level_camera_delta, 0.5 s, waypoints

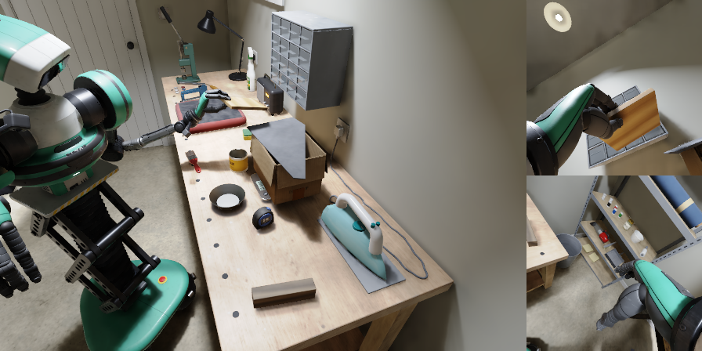R -382 374 282, 0 100 0, 71 0 -71, 96, tips 15 -12 123, 21 106 124, 4 106 125, -13 107 122, -28 104 102. L -141 460 1085, 99 0 15, 0 100 0, 5, tips 17 -35 123, 21 -56 126, 3 -54 125, -12 -52 121, -27 -51 109. Camera 749, 0 61 79, 100 0 0

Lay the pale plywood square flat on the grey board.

R500500500500500500500 L602519331500493504495t495466484i498526487m502511494r500503499l501501500
